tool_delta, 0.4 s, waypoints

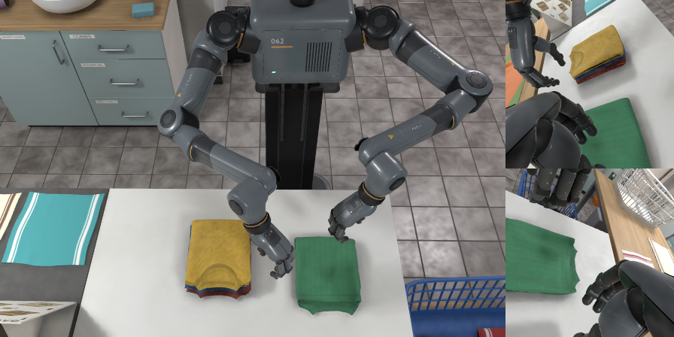R 15 1126 565, -18 98 1, 79 15 -60, 37, tips 17 20 123, 26 73 125, 6 73 124, -15 73 121. L 220 1109 652, 20 98 6, 91 -21 35, 37, tips 17 -20 124, 26 -74 125, 6 -73 124, -15 -73 121. Base. Camera 1284, -2 80 60, 100 3 0

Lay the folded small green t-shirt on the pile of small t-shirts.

R501492498503497491499t500500500i500501500m500501500r500500500 L513500499495499512501t500500500i500500500m500499500r500501500 B500500500
